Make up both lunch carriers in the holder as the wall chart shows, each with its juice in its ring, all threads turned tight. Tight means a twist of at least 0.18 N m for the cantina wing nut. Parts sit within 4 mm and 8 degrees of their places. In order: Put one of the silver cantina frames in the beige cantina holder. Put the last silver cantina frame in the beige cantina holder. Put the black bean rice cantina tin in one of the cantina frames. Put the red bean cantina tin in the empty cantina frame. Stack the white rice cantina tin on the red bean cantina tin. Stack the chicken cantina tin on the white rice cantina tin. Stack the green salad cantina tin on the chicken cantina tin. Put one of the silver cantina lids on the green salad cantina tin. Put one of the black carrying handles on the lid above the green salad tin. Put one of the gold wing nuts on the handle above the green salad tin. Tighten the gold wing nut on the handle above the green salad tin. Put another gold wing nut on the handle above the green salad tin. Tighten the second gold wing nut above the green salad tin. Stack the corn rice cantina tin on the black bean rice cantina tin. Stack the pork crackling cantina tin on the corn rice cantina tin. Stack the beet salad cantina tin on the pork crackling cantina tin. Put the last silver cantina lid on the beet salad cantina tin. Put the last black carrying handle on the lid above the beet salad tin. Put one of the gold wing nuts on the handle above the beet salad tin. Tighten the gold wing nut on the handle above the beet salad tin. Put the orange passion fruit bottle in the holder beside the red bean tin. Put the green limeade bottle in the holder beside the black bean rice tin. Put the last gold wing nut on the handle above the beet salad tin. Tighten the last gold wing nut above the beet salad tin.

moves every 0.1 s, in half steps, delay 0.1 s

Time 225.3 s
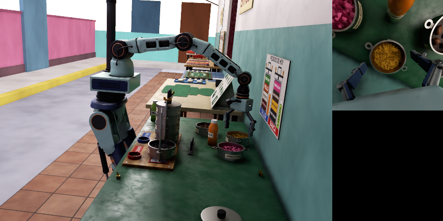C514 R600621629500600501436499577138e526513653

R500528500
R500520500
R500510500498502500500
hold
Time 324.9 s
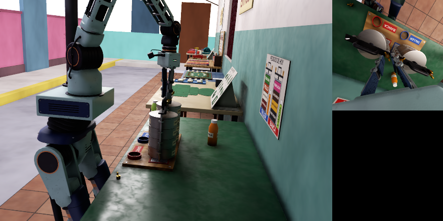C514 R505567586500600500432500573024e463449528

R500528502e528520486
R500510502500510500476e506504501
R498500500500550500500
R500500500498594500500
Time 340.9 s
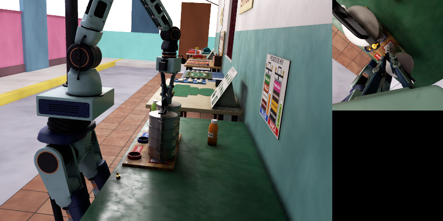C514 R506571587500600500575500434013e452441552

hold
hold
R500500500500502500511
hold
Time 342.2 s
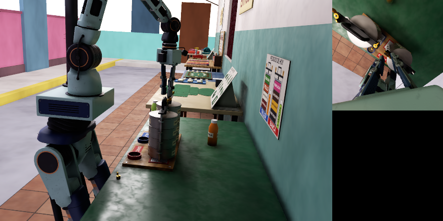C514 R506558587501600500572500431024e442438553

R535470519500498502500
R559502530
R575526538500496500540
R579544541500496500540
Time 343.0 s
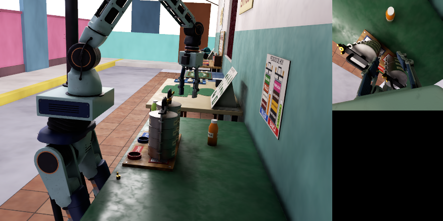C514 R536569603499600500576501435080e475453556

R575560540
R575560540501496496500
R575558540
R575558538500496498500
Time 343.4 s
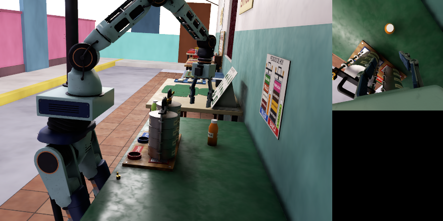C514 R550580610499600499577500436080e491468564

R575558538500496498500
R564552534501496496500
R553542529
R537526519
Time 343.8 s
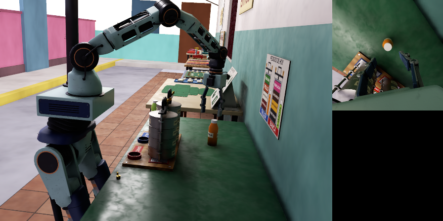C514 R564591618499600499579500438080e501484571

R522516511
R509508504500498498500
hold
hold
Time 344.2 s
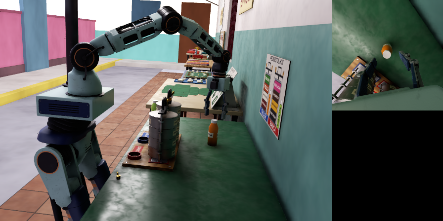C514 R567594619500600499579500439080e503488573

hold
hold
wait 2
R501522504
R503548507
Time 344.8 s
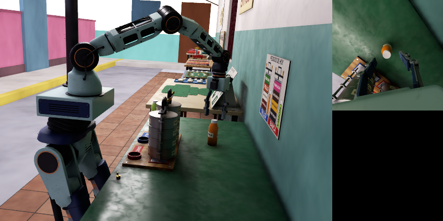C514 R567594619500600500579500439080e503489573

R503568505
R503572503
R500570502
R500562502
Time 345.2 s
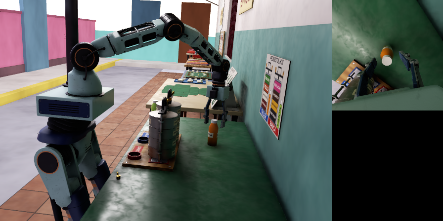C514 R568610620500600499579500439080e506498575

R500546500
R500530498
hold
R500504500
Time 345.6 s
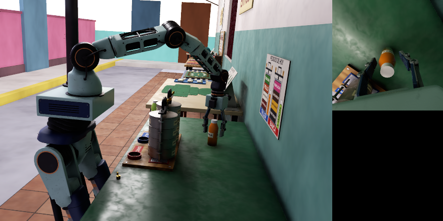C514 R568617620500600499579500439080e507502576

hold
R500500500502500500460
R500500500502500500460
R500500500500500500460
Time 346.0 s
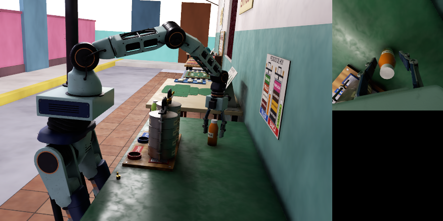C514 R568617620500600500579500439069e507502576

R500500500500500500460e504504493
R500500500500500500460
R500500498500500500490
R500500500500500500490
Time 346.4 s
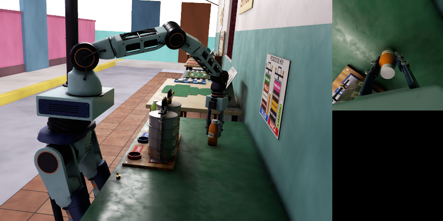C514 R568617620500600500579500439047e508503575

R500500500500500500490
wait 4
R500474500
R498446501
R488422499
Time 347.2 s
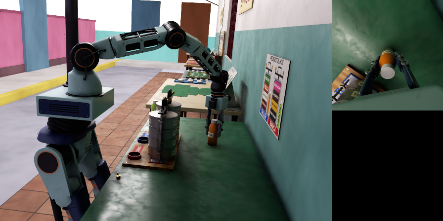C514 R568614620500600500579500439047e507499574

R472414495
R456410494
R442410494
R435410495
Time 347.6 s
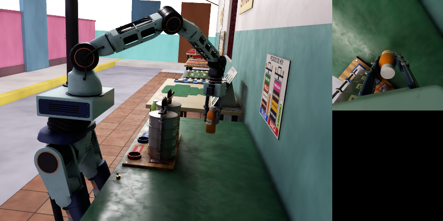C514 R560596619501600501579500439047e499481570

R436410493
R438408491
R440408492
R440408494
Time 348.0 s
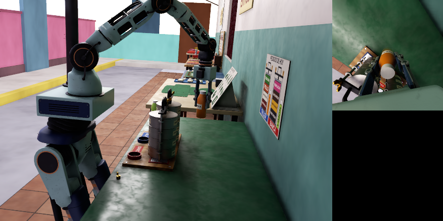C514 R545574617501600501579500439047e487463565

R440408494
R436410493
R432412494
R426418493
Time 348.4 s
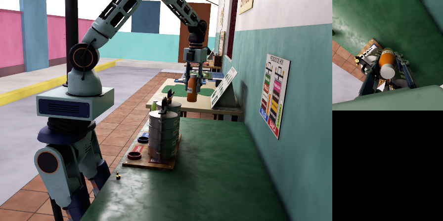C514 R533557616501600501579500439047e471450561

R422422492
R424420490
R428418491
R434412493
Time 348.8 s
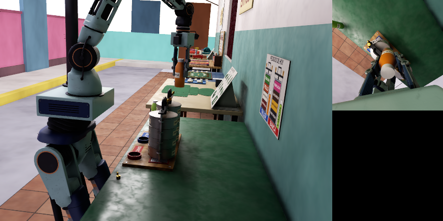C514 R516539614501600501579500439047e452441558

R438412493
R440420494
R440438494
R446486495
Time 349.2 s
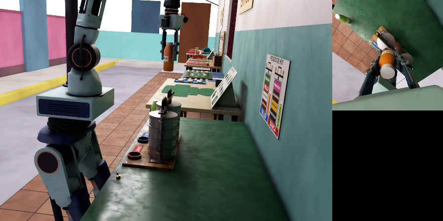C514 R503522613501600501579500439047e434437556

R452534495
R460572497
R466592496
R468602496
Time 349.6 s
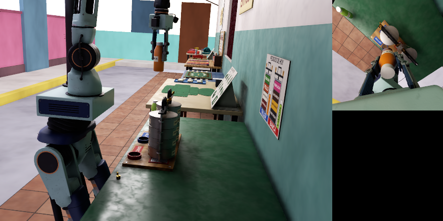C514 R493531612500600500579500439047e429437556

R470602497
R470602497500500500500
R470602495
R470602497
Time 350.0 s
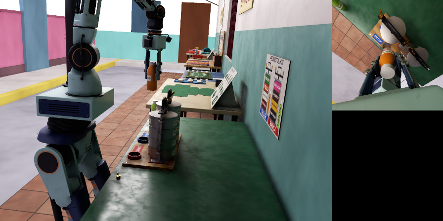C514 R486555611500600500579500439047e437438558

R472602497
R480604497
R488602497
R492604498
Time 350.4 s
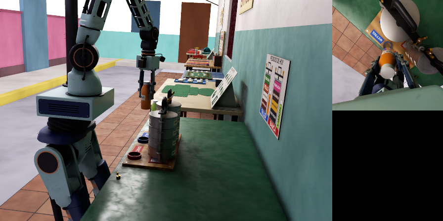C514 R481578610500600500579500439047e454442563

R498602501
R498592500e567548557
R500576498
R500552498
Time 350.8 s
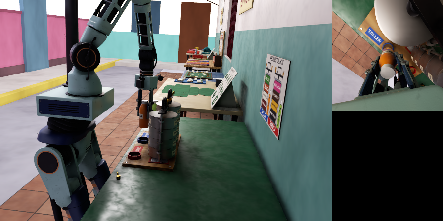C514 R480602610499600500579501439047e469452575

R502530500
R502512500
hold
R500498500
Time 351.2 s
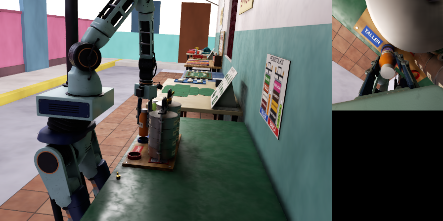C514 R481606610500600500579500439047e471455579

hold
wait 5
R501508502
R501518502
R501520502
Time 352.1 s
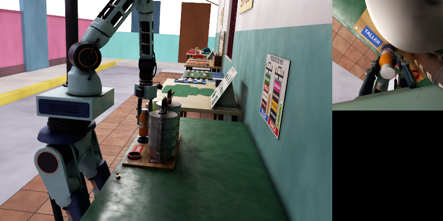C514 R481607610500600500579500439047e472456581

R500516500
R500514500
R500514500
R500508500
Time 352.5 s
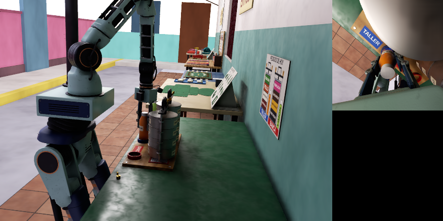C514 R481611611500600500579500439047e473459584

hold
hold
hold
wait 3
R500504500
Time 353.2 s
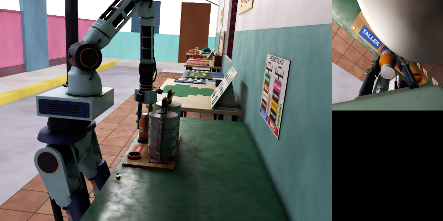C514 R481612611500600500579500439047e473459585

R500508500
R500510500
R500508500
R500506500
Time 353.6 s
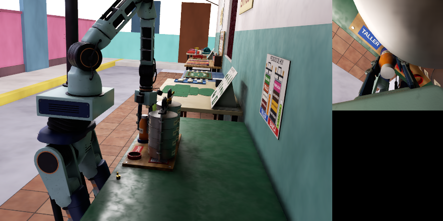C514 R481614611500600500579500439047e473460587

hold
hold
hold
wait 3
R500500500500500500521
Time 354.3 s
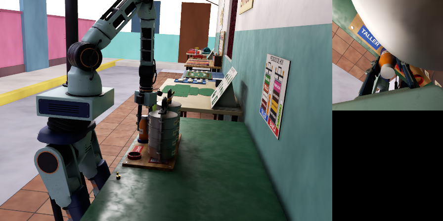C514 R481614611500600500579500439047e473460587

hold
hold
hold
hold
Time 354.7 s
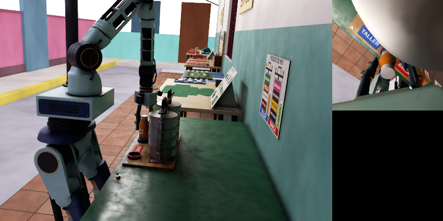C514 R481614611500600500579500439068e473460587

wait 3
R500478500
R500454500
R500436500
R500428500
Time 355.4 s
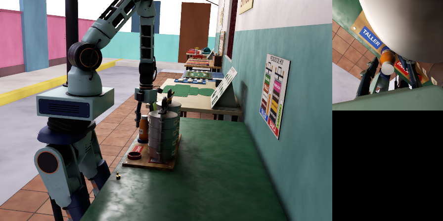C514 R481608611500600500579500439068e470455579

R500422500
R500422500
R500420500
R500424500
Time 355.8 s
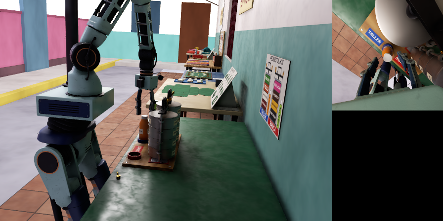C514 R481588611501600500579500439068e460446566

R501430502
R501442502
R500458502
R500474500
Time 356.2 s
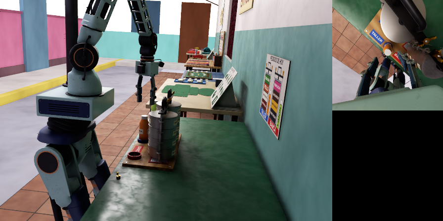C514 R481576611501600500579500439068e450441560

R500488500
hold
hold
B499500500
B494504500
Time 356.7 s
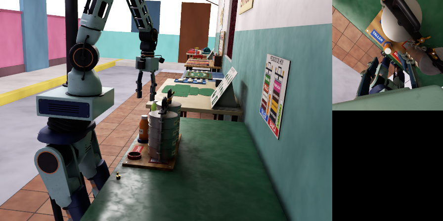C514 R481574611500600500579500439068e449440560

B486512500
B476520501
B468526501
B463529501
